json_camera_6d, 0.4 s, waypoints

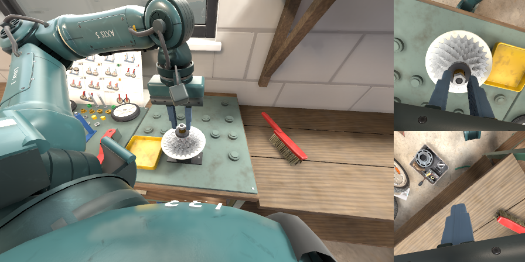R 406 105 175, 0 71 71, -84 -39 39, 0. L -41 -19 349, -1 71 71, -100 -5 4, 26. Base. Head 33 45. Camera 392, 0 -71 -71
{"right": {"position": [0.406, 0.105, 0.175], "rotation": [-0.545, 0.593, -0.592, -0.838, -0.386, 0.385], "gripper": 0.000}, "left": {"position": [-0.041, -0.019, 0.349], "rotation": [-0.066, 0.706, -0.705, -0.998, -0.051, 0.042], "gripper": 0.026}, "base": [0.000, 0.000, 0.000], "head": [0.580, 0.786]}

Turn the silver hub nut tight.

{"right": {"position": [0.406, 0.105, 0.175], "rotation": [-0.545, 0.593, -0.592, -0.838, -0.386, 0.385], "gripper": 0.000}, "left": {"position": [-0.041, -0.018, 0.349], "rotation": [0.794, 0.436, -0.424, -0.608, 0.561, -0.562], "gripper": 0.026}, "base": [0.000, 0.000, 0.000], "head": [0.577, 0.786]}
